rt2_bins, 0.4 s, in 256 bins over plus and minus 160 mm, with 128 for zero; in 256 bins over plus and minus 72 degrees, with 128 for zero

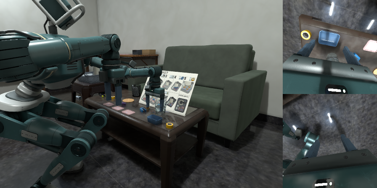R 359 -239 635, 1 0 -100, 63 -78 0, 70. L 536 58 497, 0 0 -100, -73 68 0, 92. Base. Camera 482 -821 817, -2 96 -26, 100 2 -1

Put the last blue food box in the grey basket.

0 128 128 128 128 128 128 93 130 125 90 128 128 128 41 128 128 128
